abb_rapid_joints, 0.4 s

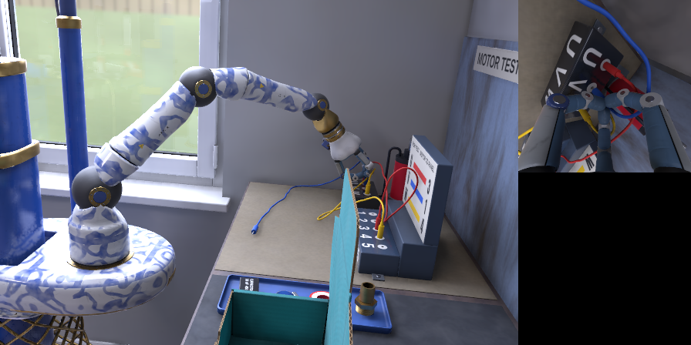R joints -30 39 -3 67 -17 36 35, 713 303 88, 64 13 -76, 76 3 65, 2, tips 0 -7 131, 9 3 133, -9 4 133. Torso joints 335. Base. Camera 530 -1001 496, -9 95 -31, 99 11 6
MoveAbsJ [-30.4,39.3,-2.8,66.5,-16.6,36.2,34.7], vmax, fine, tool0;
g_MoveTo 1.6;
Set_thumb [0.0,-6.7,130.5];
Set_index [8.9,3.2,133.2];
Set_middle [-9.1,4.4,132.5];
Set_torso [335.2];
Set_base [0.0,0.0,0.0];

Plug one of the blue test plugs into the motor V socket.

MoveAbsJ [-30.7,40.1,-3.2,67.8,-16.9,34.3,35.4], vmax, fine, tool0;
g_MoveTo 0.0;
Set_thumb [0.0,-3.8,128.6];
Set_index [-1.1,-0.8,126.2];
Set_middle [-0.2,0.4,126.5];
Set_base [0.1,0.0,0.0];
